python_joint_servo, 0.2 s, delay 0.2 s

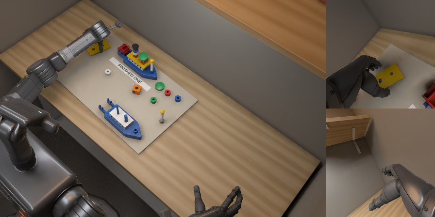R joints 17 51 67 134 66 -91 70, 329 -473 404, 86 38 -34, 49 -80 34, 96, tips 15 -12 123, 21 106 124, 4 106 125, -13 107 122, -28 104 102. L joints 73 28 -46 43 16 -90 77, 660 446 39, -1 1 -100, -28 -96 -1, 74, tips 14 -2 124, 21 -91 126, 4 -92 125, -13 -92 121, -27 -92 108. Torso joints 248. Base. Camera -60 -574 1405, 41 33 -85, 67 -74 3
right.servo_j([0.288, 0.897, 1.178, 2.344, 1.151, -1.585, 1.219])
right.gripper.move(0.096)
right.move_thumb(0.015, -0.012, 0.123)
right.move_index(0.021, 0.106, 0.124)
right.move_middle(0.004, 0.106, 0.125)
right.move_ring(-0.013, 0.107, 0.122)
right.move_little(-0.028, 0.104, 0.102)
left.servo_j([1.277, 0.483, -0.807, 0.754, 0.277, -1.564, 1.348])
left.gripper.move(0.074)
left.move_thumb(0.014, -0.002, 0.124)
left.move_index(0.021, -0.091, 0.126)
left.move_middle(0.004, -0.092, 0.125)
left.move_ring(-0.013, -0.092, 0.121)
left.move_little(-0.027, -0.092, 0.108)
torso.move(0.248)
base.move(0.000, 0.000, 0.000)

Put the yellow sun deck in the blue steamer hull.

left.servo_j([1.273, 0.481, -0.810, 0.754, 0.272, -1.556, 1.354])
left.gripper.move(0.068)
left.move_thumb(0.015, -0.005, 0.124)
left.move_index(0.021, -0.089, 0.126)
left.move_middle(0.004, -0.088, 0.125)
left.move_ring(-0.013, -0.088, 0.121)
left.move_little(-0.027, -0.091, 0.109)
